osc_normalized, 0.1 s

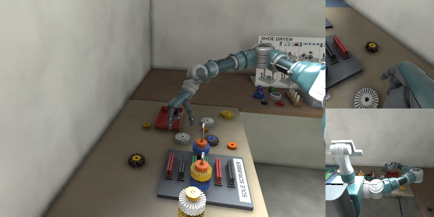R 532 -220 65, -17 33 -93, 88 48 0, 56, tips 15 -2 125, 15 95 126, 6 44 74, -10 40 66, -21 39 60. Base. Camera 501 574 538, 12 -88 -45, -99 -14 1

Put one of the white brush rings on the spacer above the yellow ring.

[-0.017, 0.024, -0.043, 0.000, 0.000, 0.000, -0.13, 0.000, 0.012, 0.000, 0.000, -0.008, 0.000, 0.000, 0.000, 0.000, 0.000, 0.000, 0.000, 0.000, 0.000, 0.000, 0.000, 0.000, 0.000]
